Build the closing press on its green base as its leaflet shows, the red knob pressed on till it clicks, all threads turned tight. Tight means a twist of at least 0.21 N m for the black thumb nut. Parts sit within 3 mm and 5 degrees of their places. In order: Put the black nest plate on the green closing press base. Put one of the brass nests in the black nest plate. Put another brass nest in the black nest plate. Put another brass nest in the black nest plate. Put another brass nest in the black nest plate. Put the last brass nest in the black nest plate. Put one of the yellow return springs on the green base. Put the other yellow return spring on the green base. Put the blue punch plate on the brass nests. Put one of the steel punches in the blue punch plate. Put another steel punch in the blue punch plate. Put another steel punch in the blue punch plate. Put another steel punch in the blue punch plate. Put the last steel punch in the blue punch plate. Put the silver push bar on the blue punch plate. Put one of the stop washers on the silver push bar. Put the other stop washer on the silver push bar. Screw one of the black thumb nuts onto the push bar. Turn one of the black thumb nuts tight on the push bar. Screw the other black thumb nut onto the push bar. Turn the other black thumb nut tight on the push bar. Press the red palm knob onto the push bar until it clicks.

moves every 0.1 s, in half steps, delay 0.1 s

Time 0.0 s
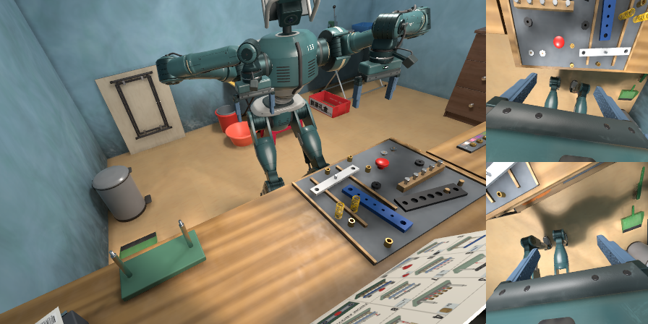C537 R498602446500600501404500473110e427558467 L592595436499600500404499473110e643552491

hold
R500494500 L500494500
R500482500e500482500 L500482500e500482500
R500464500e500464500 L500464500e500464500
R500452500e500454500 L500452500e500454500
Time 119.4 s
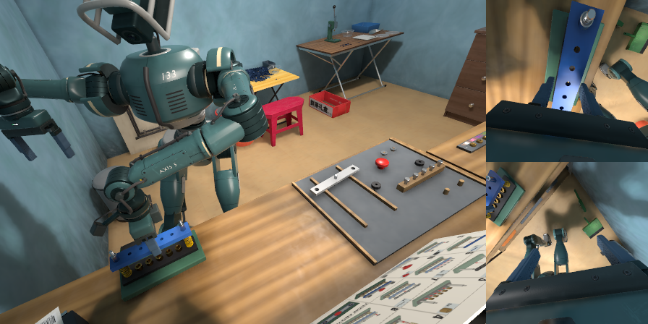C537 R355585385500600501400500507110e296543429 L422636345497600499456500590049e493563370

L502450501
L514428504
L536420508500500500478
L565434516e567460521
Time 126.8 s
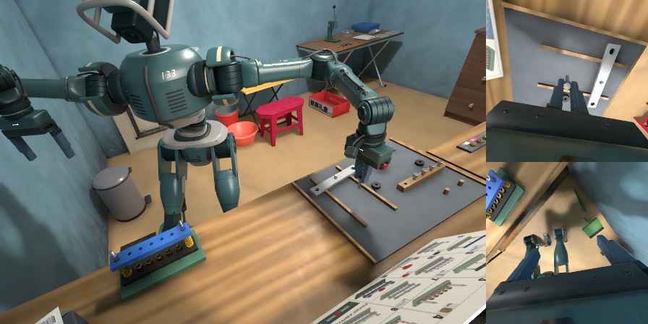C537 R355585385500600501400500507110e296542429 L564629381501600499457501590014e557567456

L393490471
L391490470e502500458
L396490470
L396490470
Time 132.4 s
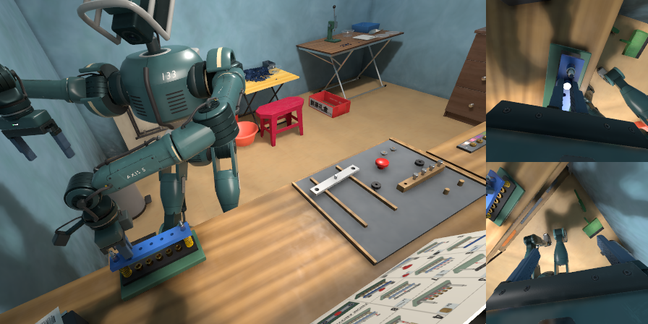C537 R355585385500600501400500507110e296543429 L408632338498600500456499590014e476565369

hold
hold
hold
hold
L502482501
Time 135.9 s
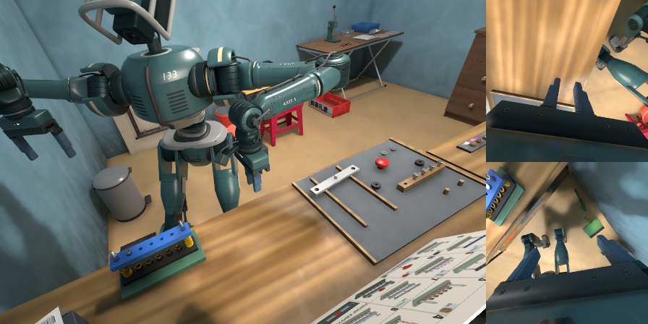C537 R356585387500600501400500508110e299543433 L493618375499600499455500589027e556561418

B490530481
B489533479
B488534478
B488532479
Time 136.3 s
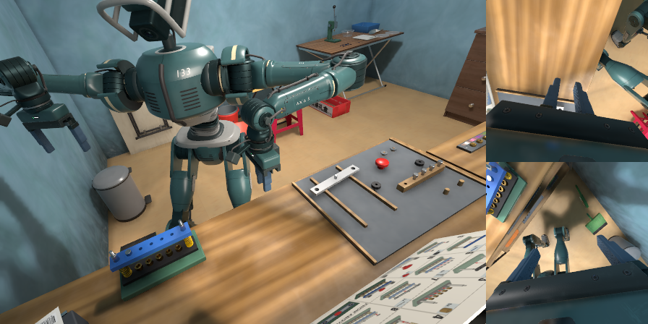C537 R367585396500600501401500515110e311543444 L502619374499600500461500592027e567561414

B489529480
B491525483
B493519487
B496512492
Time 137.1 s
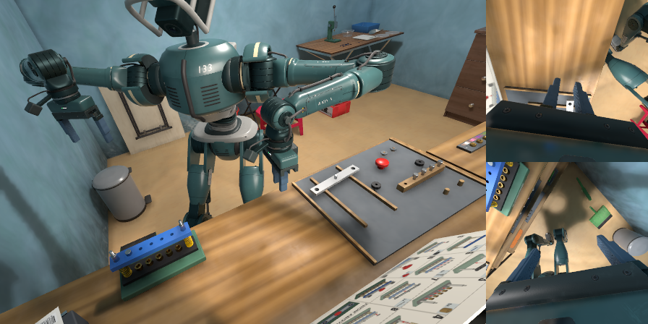C537 R375585403500600501402500520110e323543454 L509619373499600500466500594027e576561410

hold
L519502506
L540502512
L568504520
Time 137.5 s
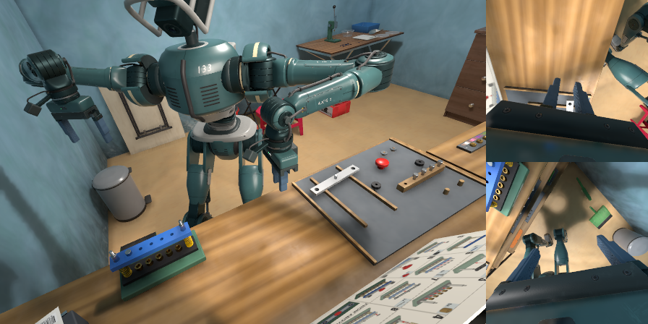C537 R375585403500600501402500520110e323543454 L512619374499600500466500594027e578562414

L586506523
L599508528
L604508530
L604508530
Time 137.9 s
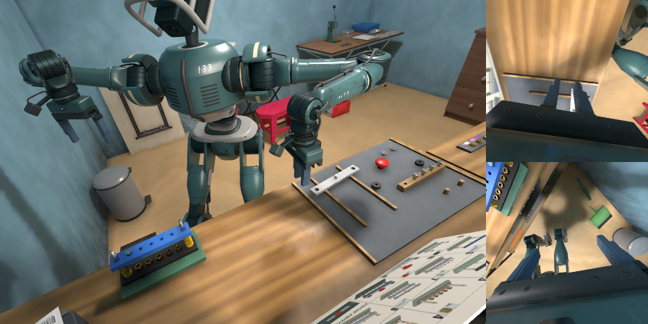C537 R376585403500600501402500520110e323543454 L533620380499600499466500594027e585566436

L607508529e505524604
L605508529
L607508529
L606508531
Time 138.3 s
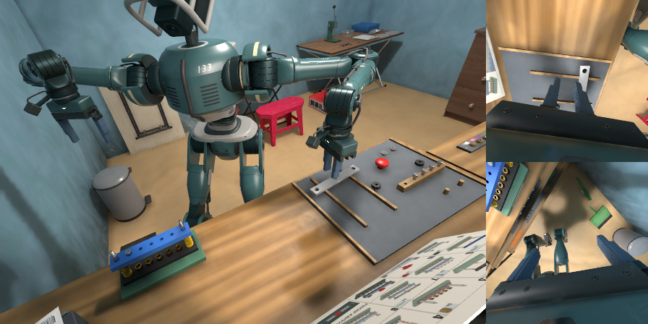C537 R376585403500600501402500520110e323543454 L556622386499600499466500594027e585570457

L604508530501498498500e488512564
L603508528e488512549
L605506529e489508543
L609506530e490504535
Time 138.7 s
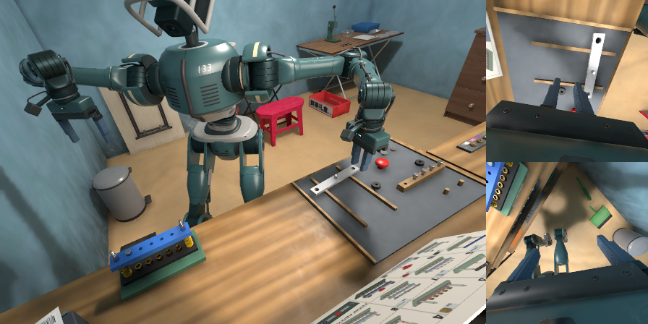C537 R376585403500600501402500520110e323543454 L579623393499600499466500594027e582572468

L606508531
L605508529
L605508529
L607508529e500502500
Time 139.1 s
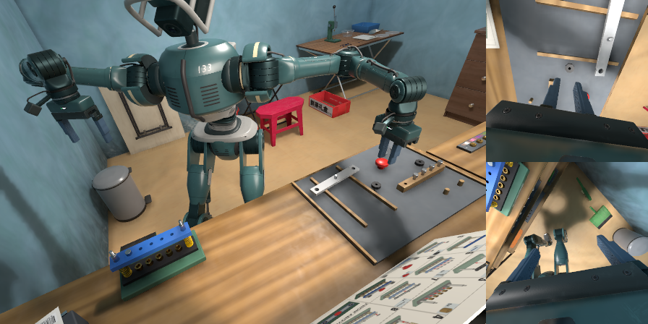C537 R376585403500600501402500520110e323543454 L599625398499600499466500594027e581572472

L605508529e501506492
L603508528
L606508527
L605510529
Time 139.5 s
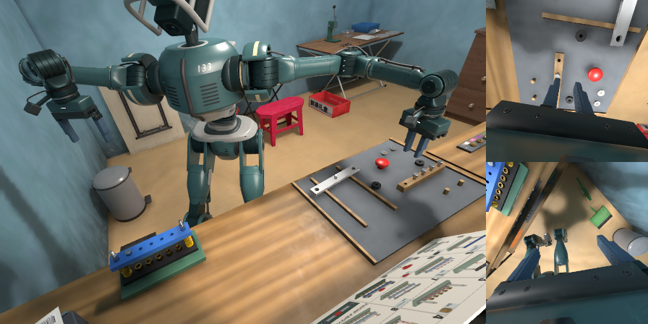C537 R376585403500600501402500520110e323542454 L624627406499600499466500594027e582572469

L604512526499498497500
L594522524
L580534520
L559542514
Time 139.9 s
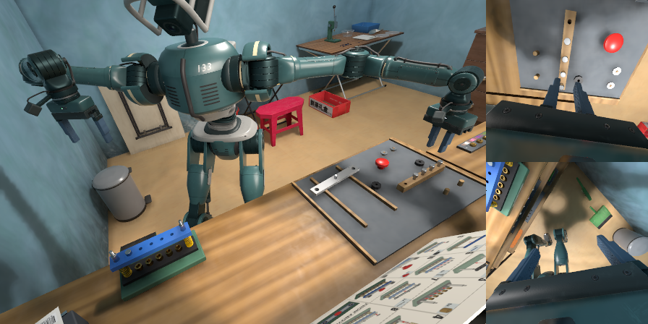C537 R376585403500600501402500520110e323542454 L642630411499600499465501594027e585571458

L541544506
L522540500
L509530499
L503516499
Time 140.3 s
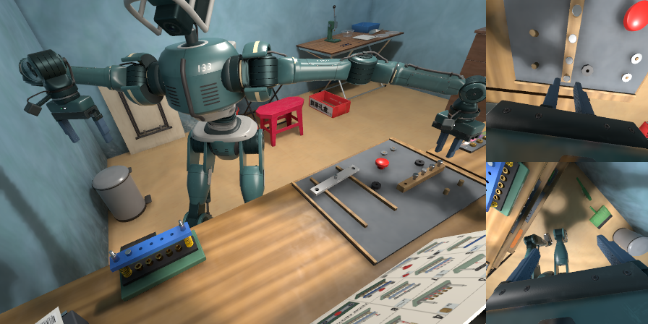C537 R376585403500600501402500520110e323542454 L649639413500600499465501594027e585573450

hold
L500500500
hold
hold
L500516500
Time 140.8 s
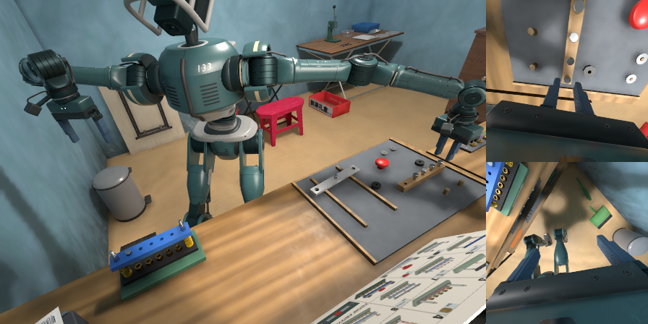C537 R376585403500600501402500520110e323542454 L649641413500600499465501594027e585573450

L502530501
L503534499
L501528498
hold
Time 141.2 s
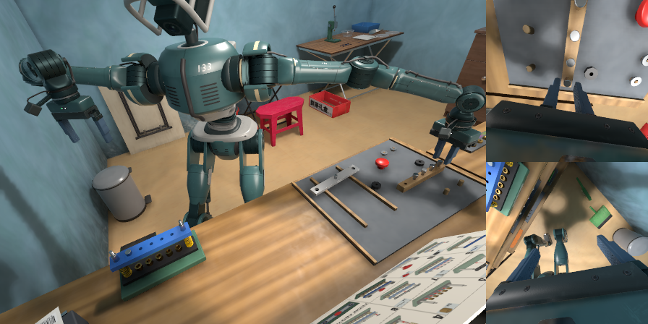C537 R376585403500600501402500520110e323542454 L650646413500600499465501593027e585575448

L500504500
hold
L500500500500500500481
hold
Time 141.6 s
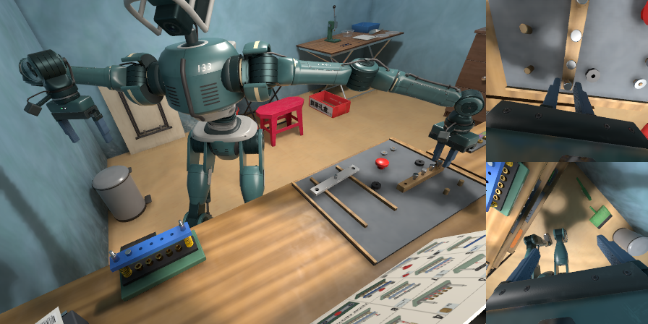C537 R376585403500600501402500520110e323542454 L650647413500600499465501594021e585576447

hold
hold
hold
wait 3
L500490500
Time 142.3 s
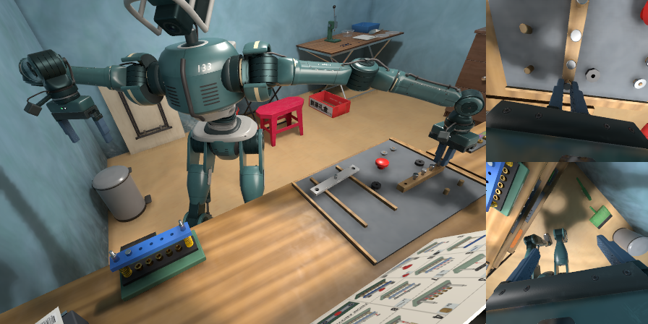C537 R376585403500600501402500520110e323542454 L650647413500600499465501594014e585576447

L500478500
L500472500
L500472500
L498466499
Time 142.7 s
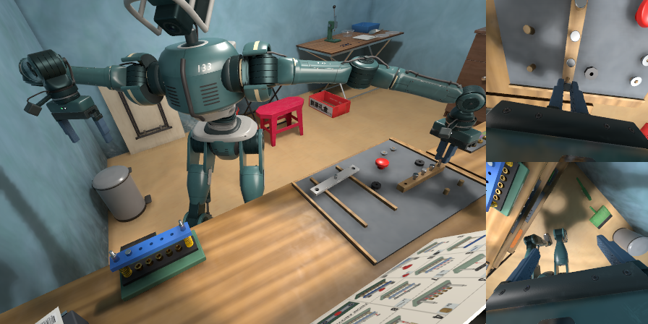C537 R376585403500600501402500520110e323542454 L650642413500600499465501594014e585573449

L492460499
L471450492
L448444485500498500500e498492558
L423450477e494498562
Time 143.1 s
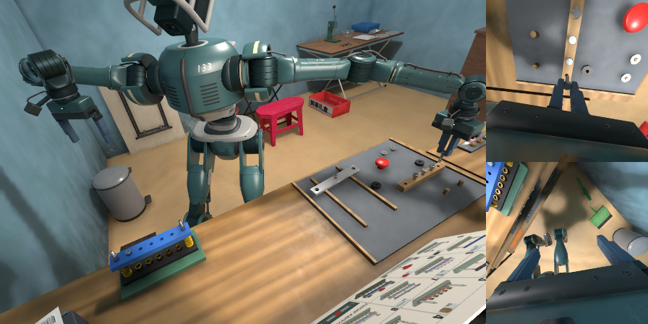C537 R376585403500600501402500520110e323543454 L645634411500600499465501594014e585571458

L406466472e489504558
L395480467499498502500
L392488468
L392492468
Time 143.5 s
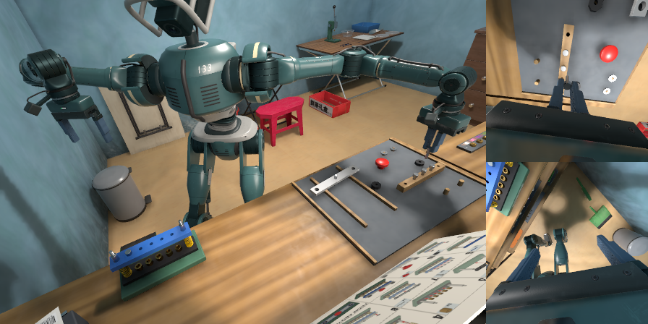C537 R376585403500600501402500520110e323543454 L626626405501600499463502593014e582571469

L390494467
L391494465500498504500e498504506
L391494465e500504500
L391494465e503506488
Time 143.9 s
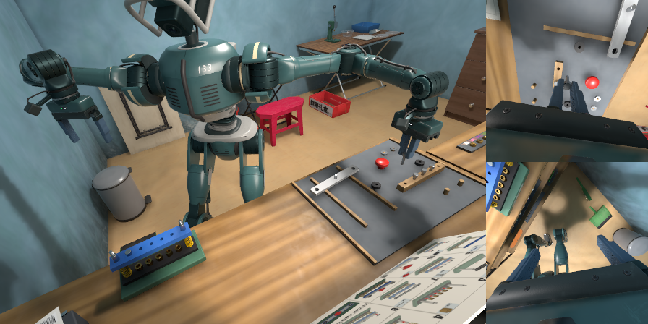C537 R376585403500600501402500520110e323543454 L600624398500600499462501593014e581571471

L390494467e505502483
L389494465e508500471
L393494466501498503500e510500465
L393492466
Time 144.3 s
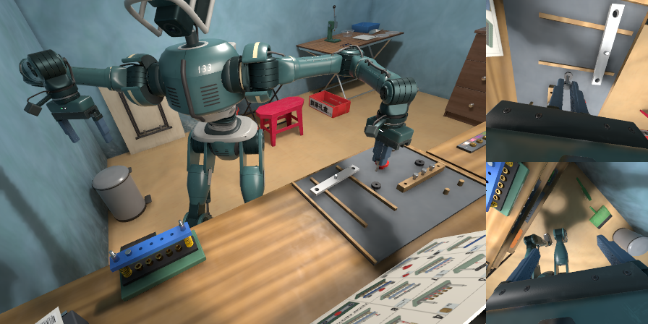C537 R376585403500600501402500520110e323543454 L578623391500600499462501592014e583571466

L392492468500498500500
L390492467
L393492466
L395492467
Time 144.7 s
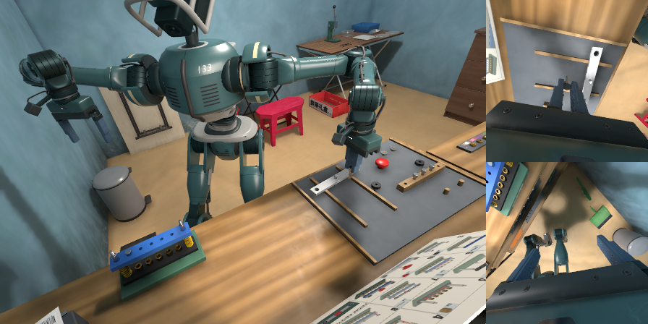C537 R376585403500600501402500520110e323543454 L557621385500600499461501592014e585568453

L395492467499498502500
L395492467
L395492467
L392492468
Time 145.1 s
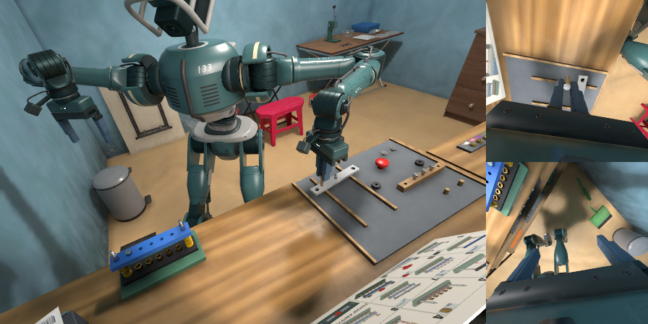C537 R376585403500600501402500520110e323543454 L535620378500600499460501592014e584565432

L392492468499498502500
Re499500502 L395492467e455478390
L395490467
L395490465500498500500
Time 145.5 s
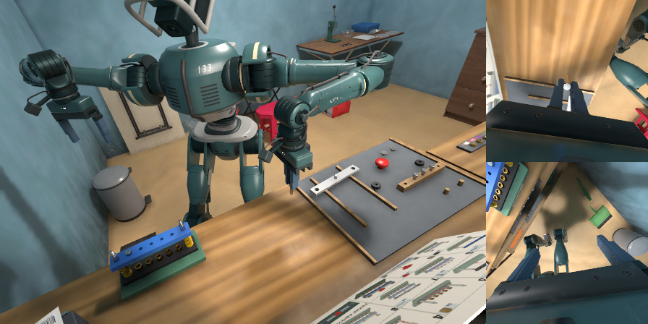C537 R376585403500600501402500520110e323543454 L512618371499600499459500591014e575561408

L394492469
L392492468
L395492467e415484419
L395492467499498502500e411484428
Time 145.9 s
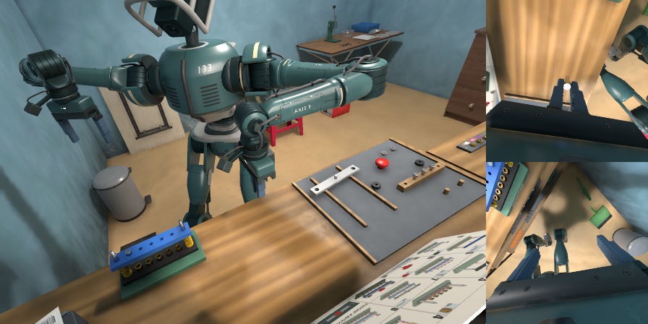C537 R376585403500600501402500520110e323543454 L489616364499600500459500591014e558558388

L393492466e405484437
L392492468
L395490467
L395490467497498501500
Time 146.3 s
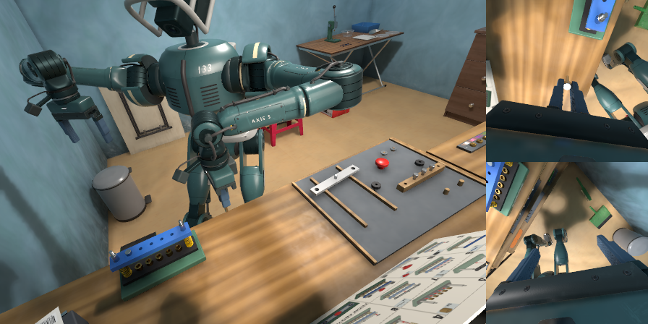C537 R376585403500600501402500520110e323543454 L464614357499600500458499591014e537555375

L395492467
L395492467e394494478
L395492467e391494485
L393492466e390500493
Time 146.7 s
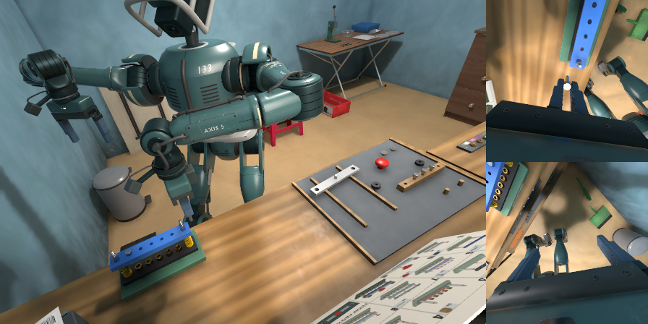C537 R376585403500600501402500520110e323543454 L441612350499600500457500590014e514554370

L396498468499498502500e387504501
L403508468
L415518471497498501500
L438530478
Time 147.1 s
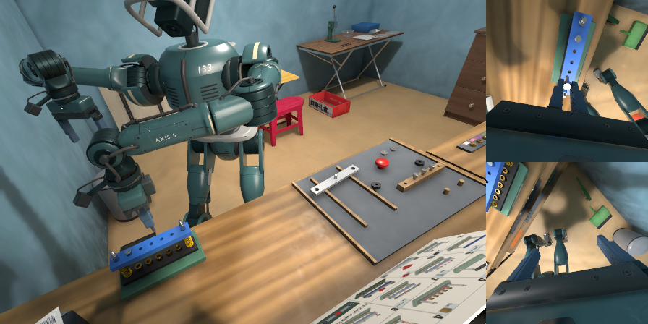C537 R375585403500600501402500520110e323543454 L420614344499600500456499590014e491557371

L459540485
L480540490
L492532494
L499516497
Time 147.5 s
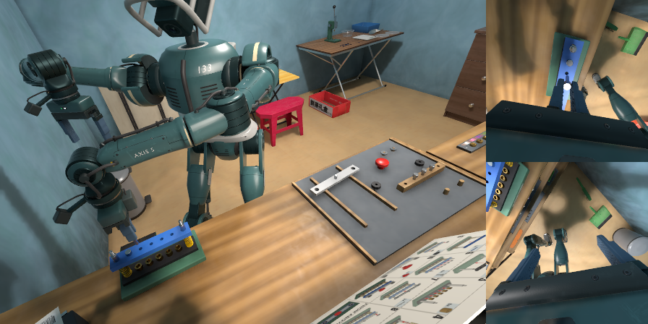C537 R376585403500600501402500520110e323543454 L414622342498600500455499590014e483562373

L500506500
hold
hold
hold
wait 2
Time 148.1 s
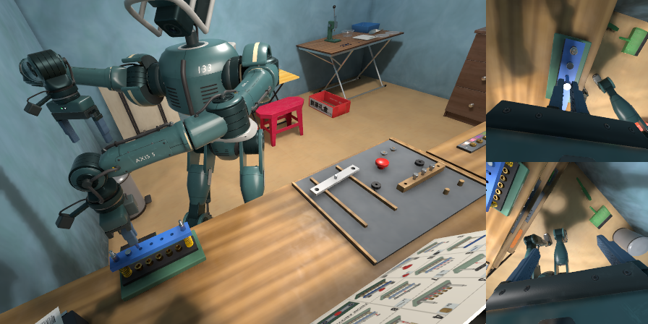C537 R376585403500600501402500520110e323543454 L414622342498600500456500590014e483562373

L502502501
L504506502
L504510502
L502512501
L500512500
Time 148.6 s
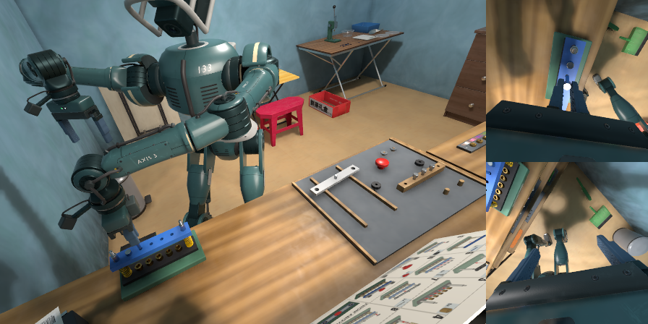C537 R376585403500600501402500520110e323543454 L414624342498600500456500590014e484563373

L500510500
L500510500
L500510500
L500510500
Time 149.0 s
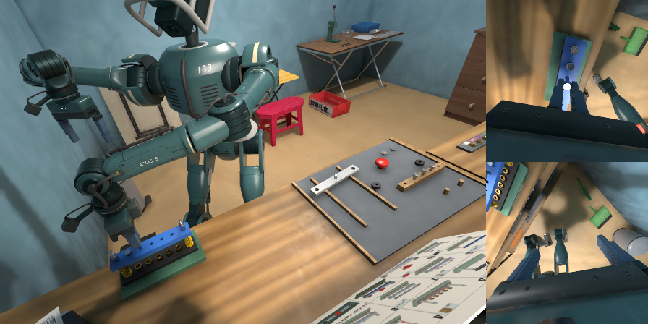C537 R376585403500600501402500520110e323543454 L414627342498600500455500590014e484564373

L500510500
L500510500
L498510499
L498510499
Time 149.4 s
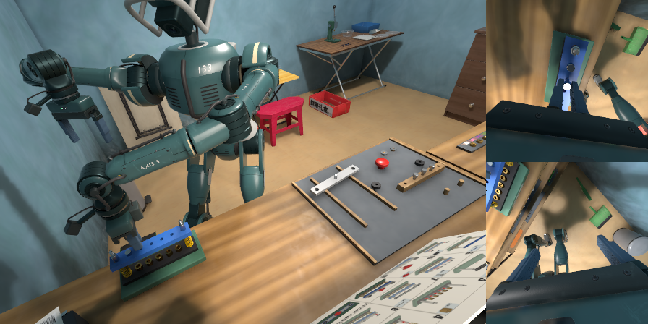C537 R376585403500600501402500520110e323543454 L414629342498600500455500590014e484566373

L500510500
L500510500
L500510500
L499512502
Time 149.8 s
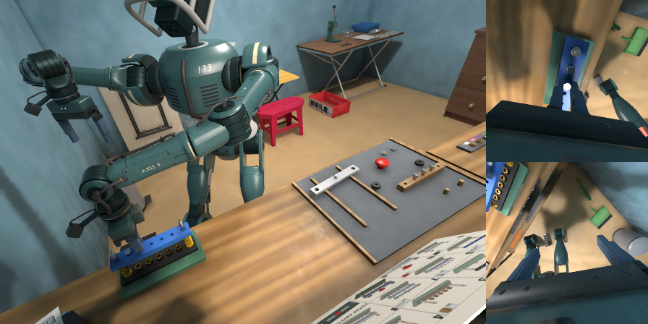C537 R376585403500600501402500520110e323543454 L414631342498600500455500590014e483567373

L500512500
L500510500500500500510
L500504500500500500509
hold
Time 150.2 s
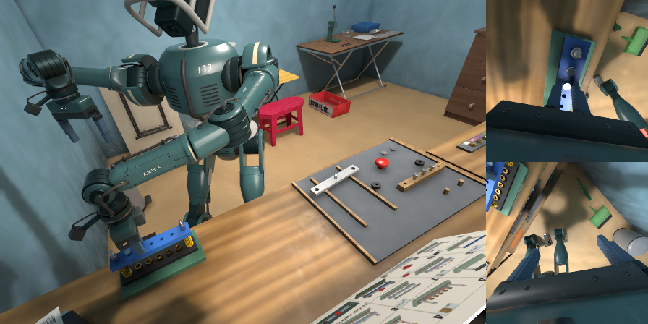C537 R376585403500600501402500520110e323543454 L414633342498600500455500590024e483568373

hold
hold
hold
L500480500e504480500
L506458500500500500504
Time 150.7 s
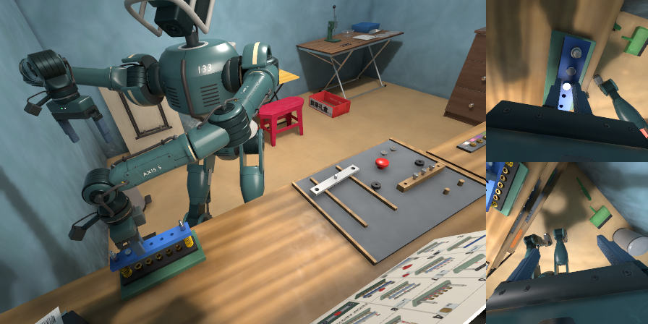C537 R376585403500600501402500520110e323543454 L414631342498600500456499590023e483567373

L527440507
L552440515
L580454522
L596476529
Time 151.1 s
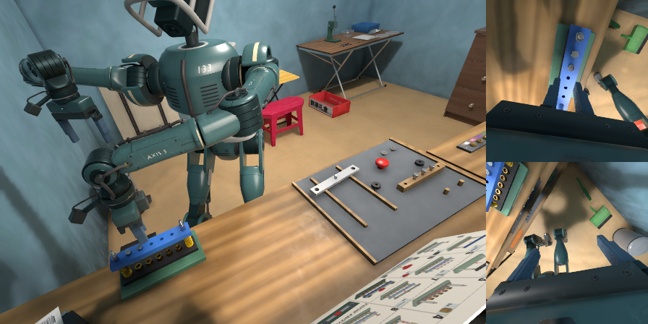C537 R375585403500600501402500520110e323543454 L427619346498600499456500590027e496559370

L608494532e613484493
L608504532
L608508532
L610508533
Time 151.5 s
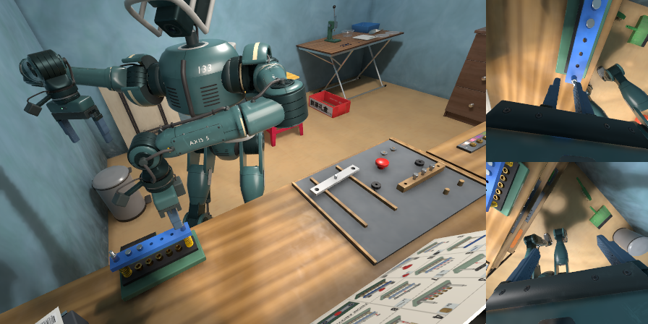C537 R375585403500600501402500520110e323543454 L449620352498600499456500590027e521557370

L610508533
L608510532e605500535
L610510533e603500543
L608508532e598500551
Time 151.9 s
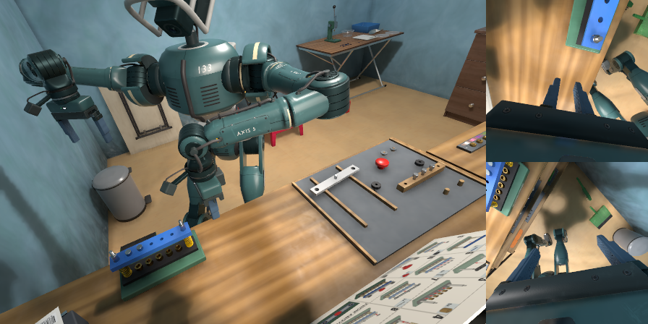C537 R375585403500600501402500520110e323542454 L470621358498600498456500590027e543558378

L608508532
L608508532
L608506532503500499500
L608510532
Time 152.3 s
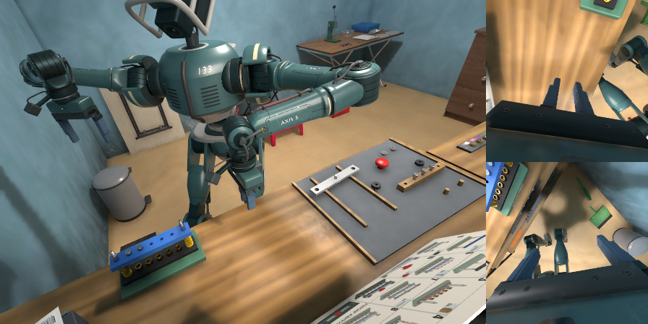C537 R376585403500600501402500520110e323543454 L492622365498600499456500590027e563560392

L608510532
L605508533e566510597
L605508533
L606506531
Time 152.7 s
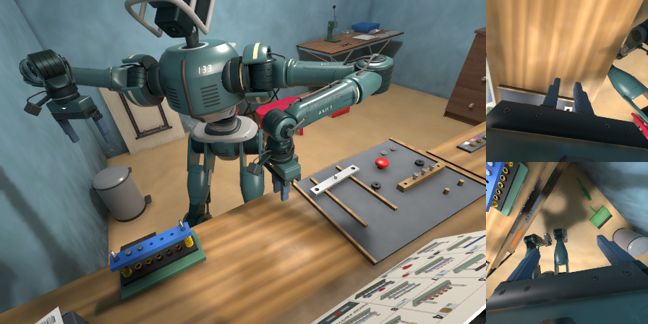C537 R376585403500600501402500520110e323543454 L518625372498600499456500590027e578563414

L608508532
L606508531
L606508531
L606508531
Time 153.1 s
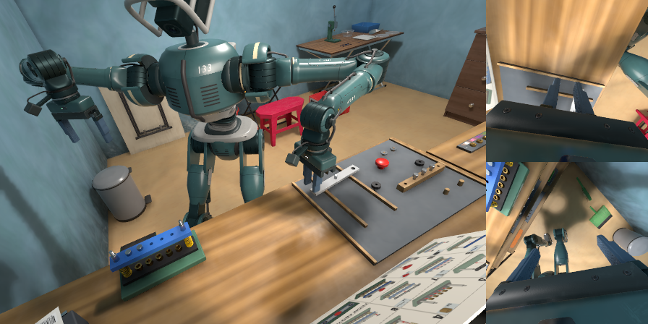C537 R376585403500600501402500520110e323543454 L538626378498600499456500590027e585566438

L606508531e503518597
L606508531
L604508530
L606508531
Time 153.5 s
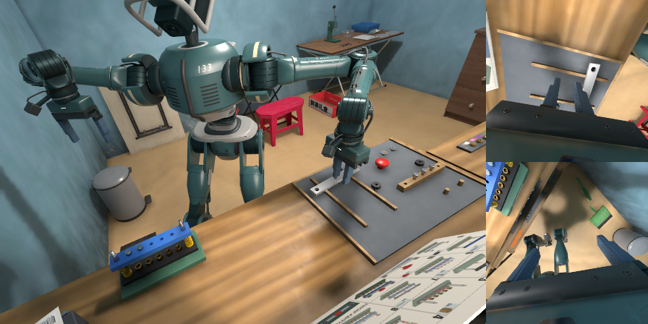C537 R376585403500600501402500520110e323543454 L563628386499600499455500590027e585569457

L604506530501502498500e490506554
L608508532e490508546
L606508531e490508539
L604508530e492502529
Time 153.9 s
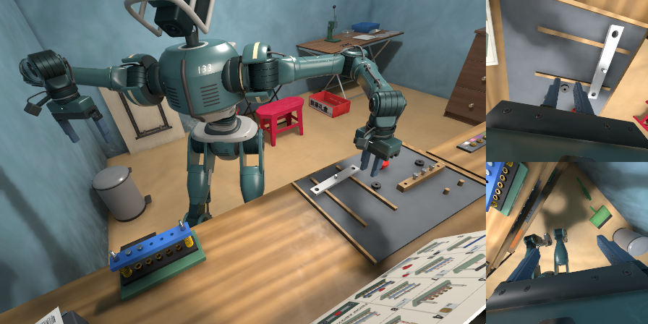C537 R376585403500600501402500520110e323543454 L583629391499600499456500590027e583571467

L606508531e494502519
L606508531e496498514
L606506531e499502502
L604506530
